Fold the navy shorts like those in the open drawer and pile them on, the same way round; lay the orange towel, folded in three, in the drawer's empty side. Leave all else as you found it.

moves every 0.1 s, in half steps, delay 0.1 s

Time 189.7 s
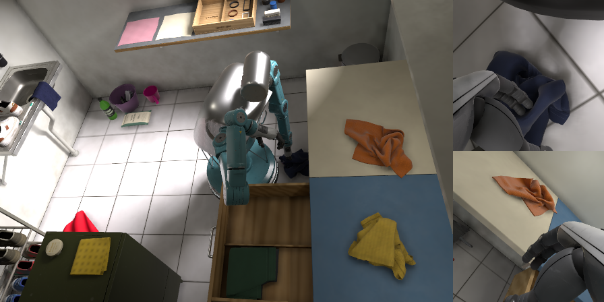C553 R478796465500600499599500486051t515514625i521579625m504580625e443789410 L488999601503580559496441580052t515483624i521417625m504415625e486883594

L500500500496500500500t500503500i500502500m500502500e498500504
L500500500496500500500t500499500m500501500e498500504
Lt500491500i500506500m500503500e498500504
L499500497496500500500t500498500i500504500m500505500
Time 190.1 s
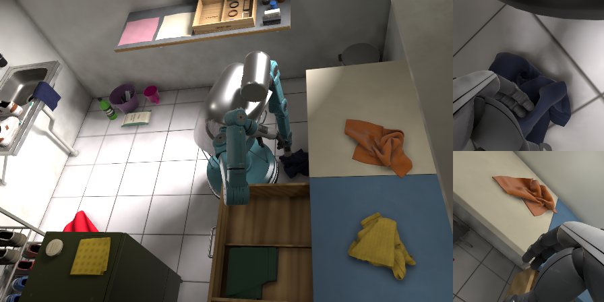C553 R478796465500600499599500486051t515514625i521579625m504580625e443789410 L488999601503582557495443582051t515485624i521419625m504418625e485883595

L499500497496500500500t500498500i500505500
L499500497496500500500i500503500m500505500
L501500498496500500500t500497500i500505500m500505500
L502500496496500500500m500505500e495500493
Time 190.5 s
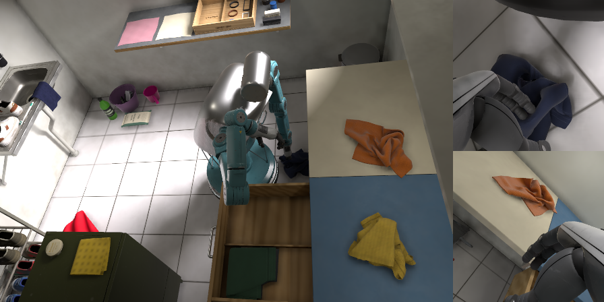C553 R478796465500600499599500486051t515514625i521579625m504580625e443789410 L487999600503583555495445583043t515481624i521424625m504423625e485883596

Lt500498500i500502500m500501500
L496500498t501487498i500509499m500504499
Lt500499500i500502500m500501500
Lt501490498i500507498m500505499
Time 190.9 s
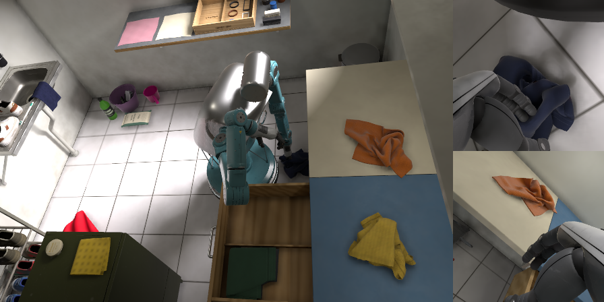C553 R478796465500600499599500486051t515514625i521579625m504580625e442789410 L488999599503585553495447585034t515477624i521429625m504427625e484883595

Lt499506501i500496500m500500501
Li500496501
L500500500498500499500
hold
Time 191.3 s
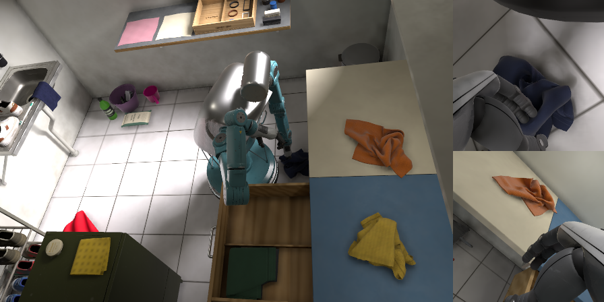C553 R478796465500600499599500486051t515514625i521579625m504580625e442789410 L487999599503585553495447585033t515477624i521429625m504428626e484883596

hold
hold
hold
L505502498t500499500i500502500m500501500e500502487
L503502499498500499500t501494499i500505499m500503499e499502481
